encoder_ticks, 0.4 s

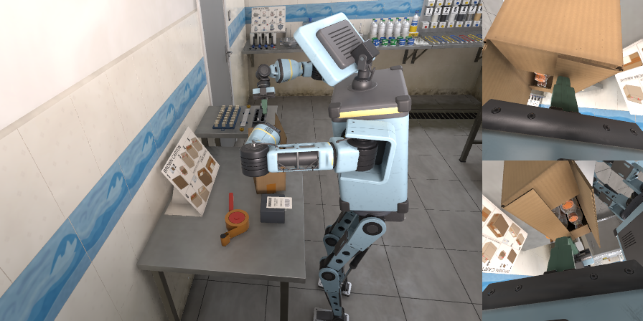R joints 104 56 -90 85 129 -85 -71, 469 -265 347, -19 59 -78, -98 -19 9, 0. L joints 100 22 -103 112 56 -39 40, 422 -83 258, 29 -64 -71, 91 40 0, 0. Torso joints 503. Base. Camera 75 1153 1044, 30 -77 -56, -95 -32 -7
3232,2689,1021,3019,3519,1085,1240,0,3191,2299,870,3321,2690,1606,2503,0,503,0,0,2048

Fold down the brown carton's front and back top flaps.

3229,2928,1041,3399,3428,1328,1522,0,3188,2242,869,3233,2733,1628,2459,0,503,0,0,2048
